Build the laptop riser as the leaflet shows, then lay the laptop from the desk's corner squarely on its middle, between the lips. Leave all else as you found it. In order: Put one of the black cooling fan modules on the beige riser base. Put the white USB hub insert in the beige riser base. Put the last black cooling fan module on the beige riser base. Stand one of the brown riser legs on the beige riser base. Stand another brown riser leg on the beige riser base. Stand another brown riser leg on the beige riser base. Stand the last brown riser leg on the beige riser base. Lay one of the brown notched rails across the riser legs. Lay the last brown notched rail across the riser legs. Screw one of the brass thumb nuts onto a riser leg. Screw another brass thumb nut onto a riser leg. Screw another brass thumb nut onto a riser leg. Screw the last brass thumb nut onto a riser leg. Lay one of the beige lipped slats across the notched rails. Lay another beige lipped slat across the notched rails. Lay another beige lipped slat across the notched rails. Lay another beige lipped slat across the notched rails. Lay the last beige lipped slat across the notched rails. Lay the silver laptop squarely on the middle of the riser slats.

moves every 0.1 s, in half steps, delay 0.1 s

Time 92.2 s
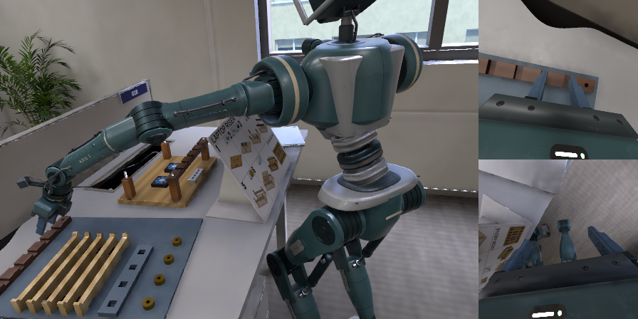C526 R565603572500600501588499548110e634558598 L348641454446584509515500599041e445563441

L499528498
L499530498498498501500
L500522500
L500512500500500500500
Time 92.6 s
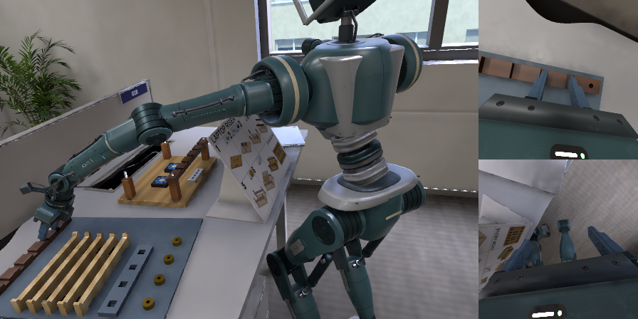C526 R565603572500600501588499548110e634558598 L348647454446584508514500599041e444566445

hold
hold
L500502500500500500485
hold
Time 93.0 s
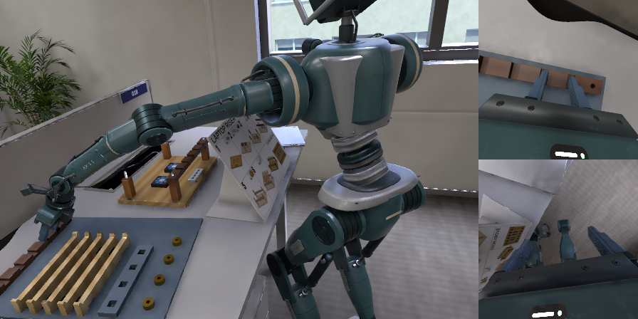C526 R565603572500600501588499548110e634558598 L348647454445583508515500599039e444566445

hold
hold
L501498502
L501486502
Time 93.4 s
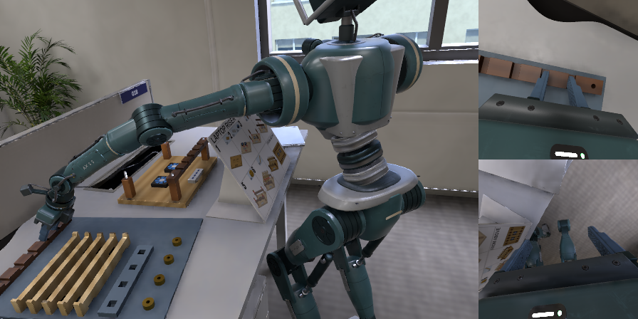C526 R565603572500600501588499548110e634558598 L348647454446583508514500599036e444566445

L500470500
L499462498
L499468498
L500482500
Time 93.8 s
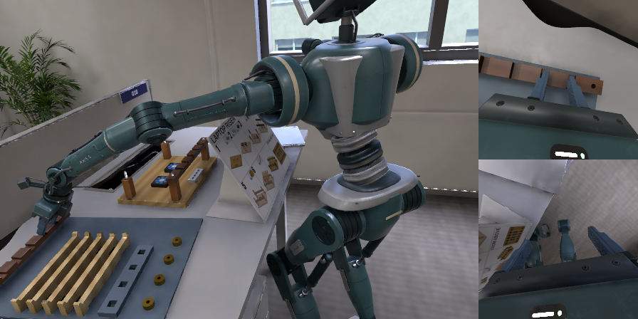C526 R565603572500600501588499548110e634558598 L348641454446584508515500599036e445564442

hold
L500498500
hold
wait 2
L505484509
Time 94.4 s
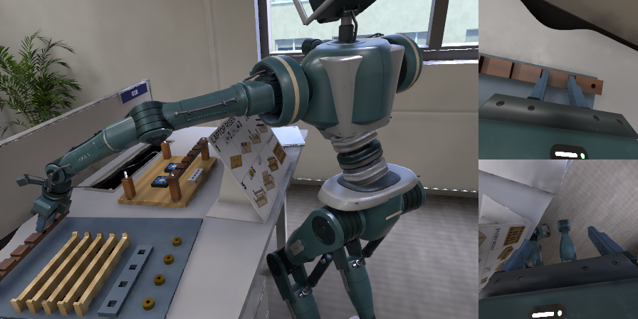C526 R565603572500600501588499548110e634558598 L348640454446584508515500599036e445563440

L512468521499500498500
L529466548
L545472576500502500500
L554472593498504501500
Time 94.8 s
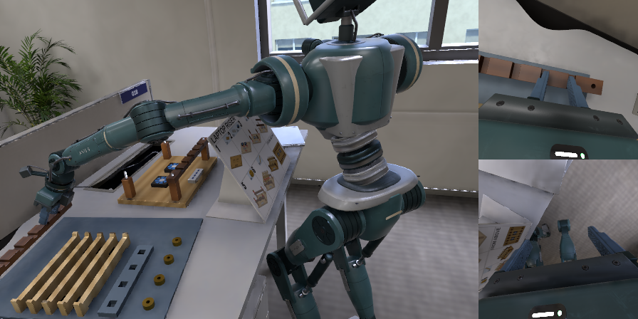C526 R565603572500600501588499548110e634558598 L353634462446584508515500599036e448562433

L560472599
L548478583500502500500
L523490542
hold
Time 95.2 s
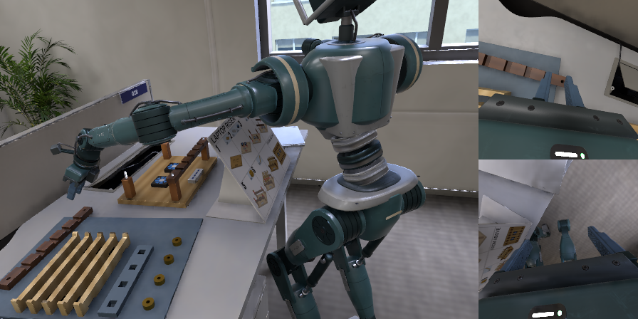C526 R565603572500600501588499548110e634558598 L364629481446584509517500599026e449561431

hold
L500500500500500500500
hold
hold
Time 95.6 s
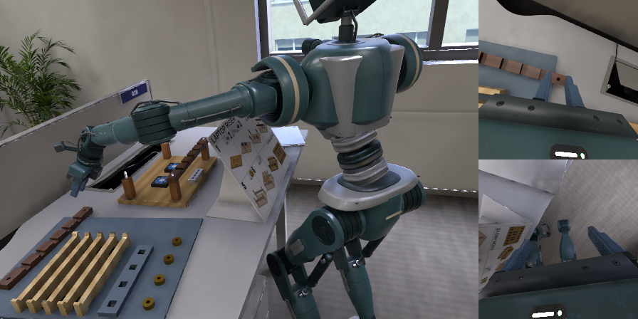C526 R565603572500600501588499548110e634558598 L364629481446584509517500599026e449561431

hold
hold
L494508481499502498515
L488518461500504496500
L481530437500504491500
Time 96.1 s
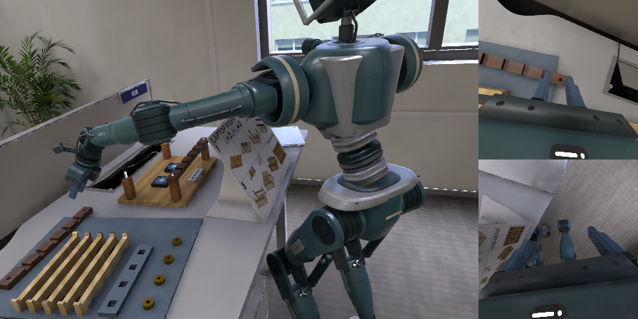C526 R565603572500600501588499548110e634558598 L363631477448585510518500598038e450561431

L477538421498506488500
L476542415498508488500
L477538421499508489500
L480528440499506494500
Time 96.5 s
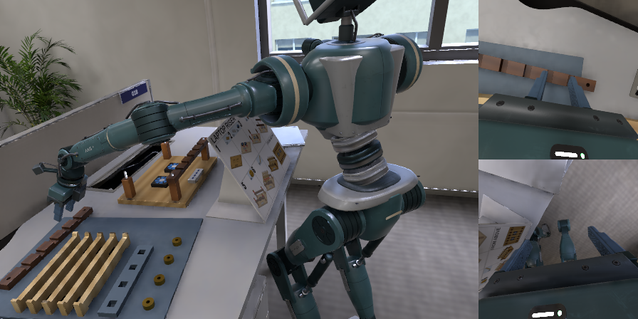C526 R565603572500600501588499548110e634558598 L358638461455589510522500598041e449562432

L488518461500504496500
L494508481
hold
hold
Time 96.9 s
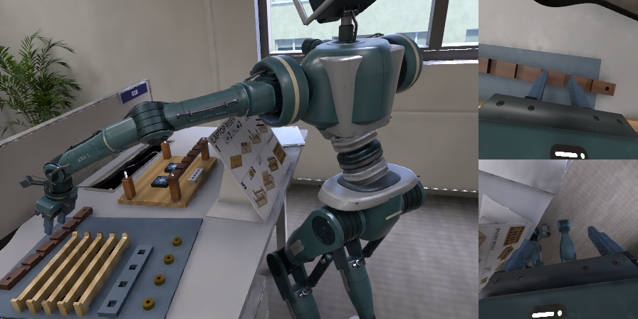C526 R565603572500600501588499548110e634558598 L355642454458590511525500597041e447562437

hold
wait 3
L499514498
L500528496
L501530497
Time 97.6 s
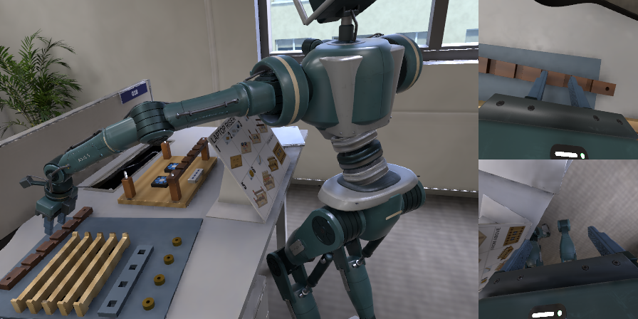C526 R565603572500600501588499548110e634558598 L355643454458590511524500597041e446563438

L500524500
L500514500
L500504500
hold
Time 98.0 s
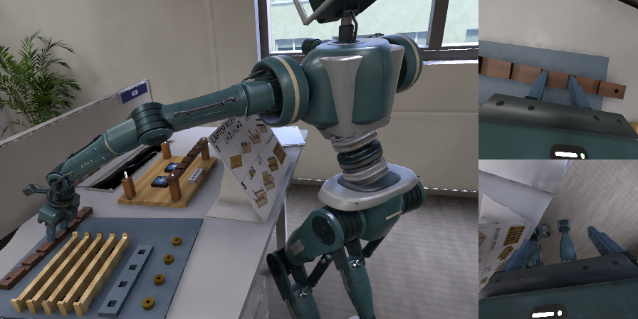C526 R565603572500600501588499548110e634558598 L355648453458590511524500597041e445564441

L500500500500498500483
hold
L500500500500500500500
hold
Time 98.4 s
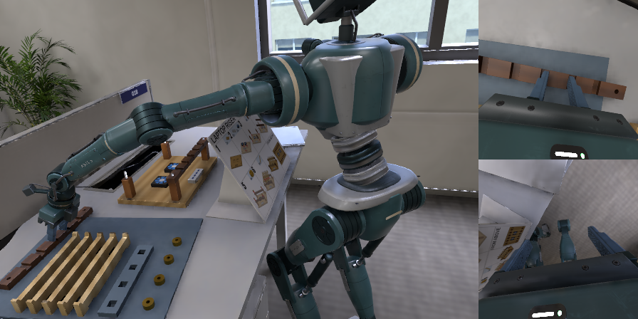C526 R565603572500600501588499548110e634558598 L355648453458590510524500597037e445564441

L500498500
L500486500
L500470500
L500464500
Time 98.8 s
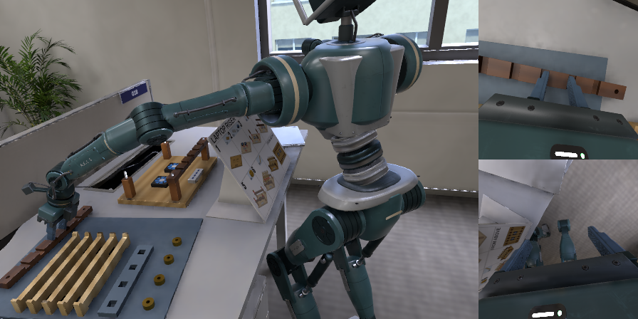C526 R565603572500600501588499548110e634558598 L355646453458590510524500597036e445564440

L499466498
L500480500
hold
hold
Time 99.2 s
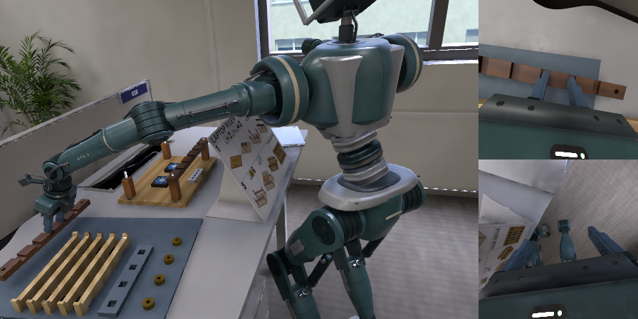C526 R565603572500600501588499548110e634558598 L355640453458590511524500597036e447562436

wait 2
L505484509
L513468523
L526464547
L541468573
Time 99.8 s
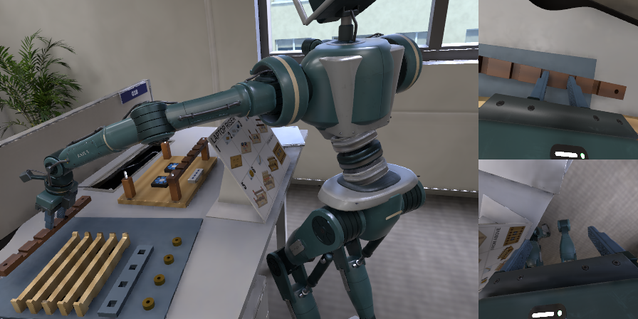C526 R565603572500600501588499548110e634558598 L357636457458590510524500597036e449561431

L550468594
L555464602499500498500
L558464605
L559466607
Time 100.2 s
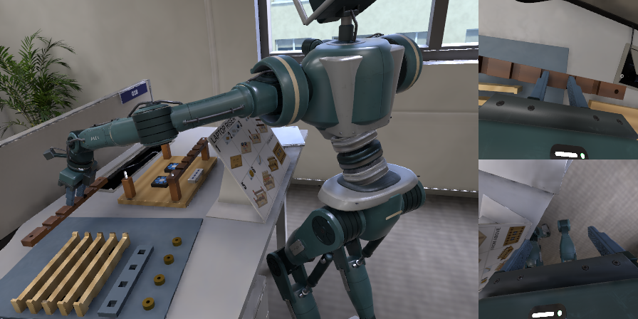C526 R565603572500600501588499548110e634558598 L369628478458590510524500597036e450561429

L558466608
L558466608
L558464605
L558464605
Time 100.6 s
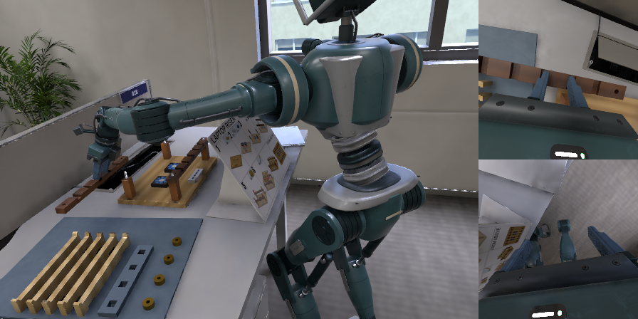C526 R565603572500600501588499548110e634558598 L380622498458590510524500597036e448560434

L558466608
L558470608
L560480608
L559490607500502500500
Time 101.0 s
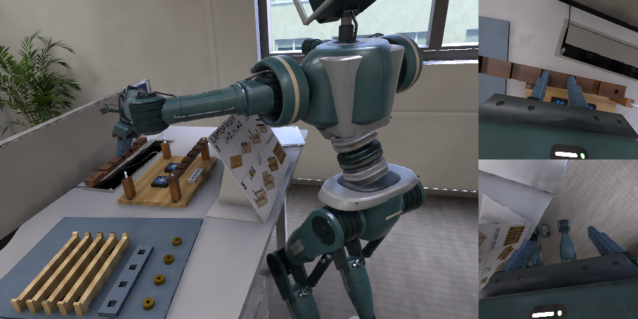C526 R565603572500600501588499548110e634558598 L393615522458590510524500597036e443559446

L553502596
L545510580
L528522551
L510530522
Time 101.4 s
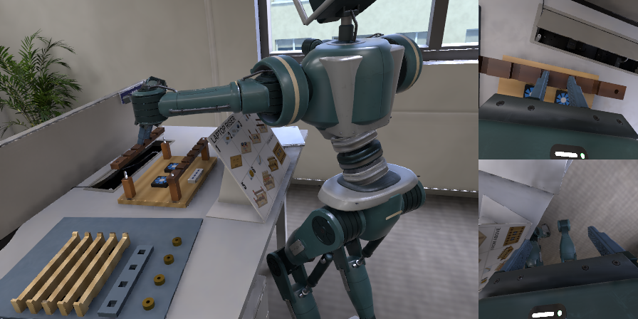C526 R565603572500600501588499548110e634558598 L406615544459590511525500597036e440560465

L502522503
hold
hold
L500498500
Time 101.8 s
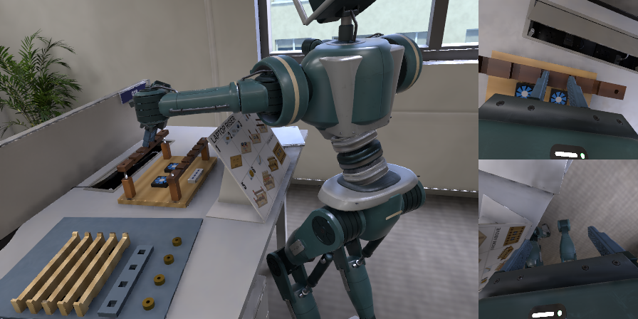C526 R565603572500600501588499548110e634558598 L407619545459590511525500597036e440560466

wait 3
L497506499
L497512499
L499514498
L500514500
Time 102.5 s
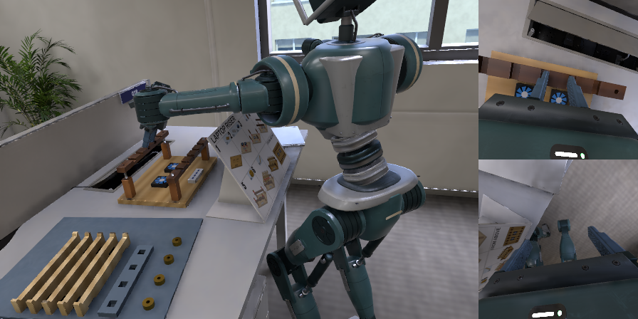C526 R565603572500600501588499548110e634558598 L406620545459590511525500597036e440561466

L502518499
Re498500501 L502524499e499486503
L502526499
L502520499
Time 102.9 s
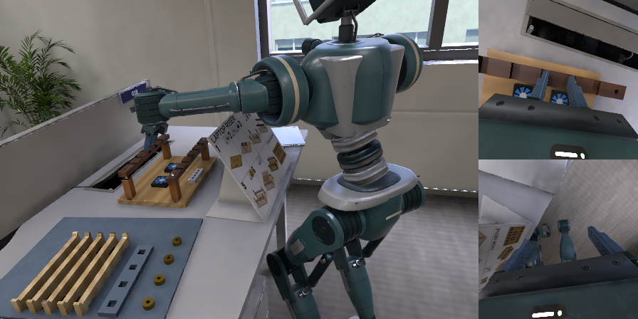C526 R565603572501600501588499548110e634558598 L407624545459590511525500597036e440560467

L502514499500500500500
L500504500
hold
hold
L502504499500500500510
